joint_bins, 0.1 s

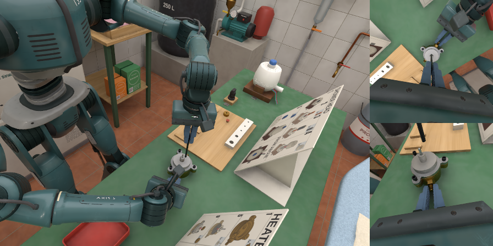R joints 48 23 -67 63 -71 59 -83, 495 -9 18, -11 79 -60, 99 13 0, 11. L joints 80 16 -79 82 -101 97 3, 498 38 182, 0 0 -100, -87 -49 0, 4. Torso joints 455. Base. Camera 640 -383 652, -26 68 -68, 88 46 12

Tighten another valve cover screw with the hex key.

128 128 128 128 128 128 128 0 125 127 130 132 126 130 175 0 128 128 128 128
